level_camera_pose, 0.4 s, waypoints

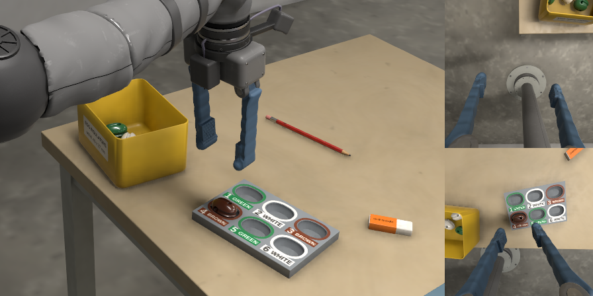R 38 529 835, 8 99 8, 74 0 -67, 52. L -341 487 989, 0 100 0, 46 0 -89, 124. Camera 1456, 4 54 84, 100 -7 0
R510632459508599508574500433052 L415622497500600500546500411124

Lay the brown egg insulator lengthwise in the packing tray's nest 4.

R509631459507599508574500433052
